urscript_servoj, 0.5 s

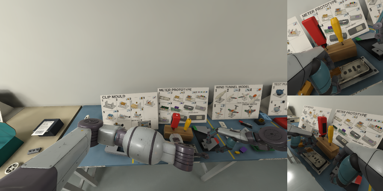R joints 72 100 -96 118 126 -27 -30, 395 -439 91, -16 39 -91, 93 37 0, 34, tips 21 31 153, 30 86 154, 6 86 154. L joints 68 9 -99 119 17 -98 111, 407 -226 42, 1 -17 -98, -100 -2 0, 14, tips 24 -34 133, 26 -82 135, 9 -55 81. Torso joints 554. Base. Camera 135 -3 687, 79 -3 -61, -4 -100 0
servoj([1.2495, 1.7452, -1.6704, 2.0600, 2.1931, -0.4663, -0.5251]) # right
rq_move(181) # right
set_thumb([0.021, 0.031, 0.153]) # right
set_index([0.030, 0.086, 0.154]) # right
set_middle([0.006, 0.086, 0.154]) # right
servoj([1.1883, 0.1653, -1.7219, 2.0757, 0.2997, -1.7179, 1.9329]) # left
rq_move(224) # left
set_thumb([0.024, -0.034, 0.133]) # left
set_index([0.026, -0.082, 0.135]) # left
set_middle([0.009, -0.055, 0.081]) # left
set_torso([0.554])
set_base([0.000, 0.000, 0.0000])

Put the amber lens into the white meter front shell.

rq_move(182) # right
servoj([1.1622, 0.1814, -1.7330, 2.0557, 0.2733, -1.6843, 1.9382]) # left
rq_move(231) # left
set_thumb([0.024, -0.035, 0.132]) # left
set_index([0.027, -0.078, 0.134]) # left
set_base([0.000, 0.000, -0.0001])
